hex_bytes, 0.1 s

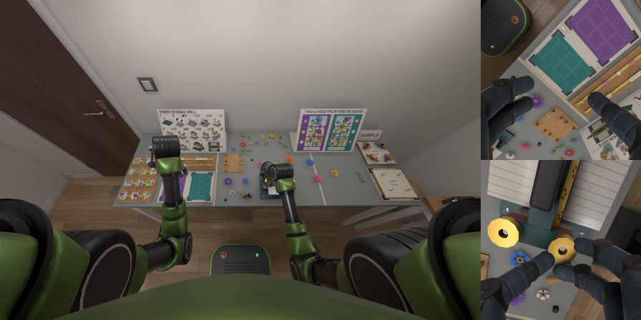R 139 803 376, 0 100 0, 41 0 -91, 7, tips 0 -15 143, 12 20 146, -12 -1 139. L -279 627 360, 0 100 0, -66 0 75, 53, tips 0 36 145, 12 -34 146, -12 -35 146. Base. Head 0 57. Camera 940, 0 84 54, 100 0 0

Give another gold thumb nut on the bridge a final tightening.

800800800800800800FFF800800800800800800800800800800800800800800800933800800800800800800800800800800800800800800
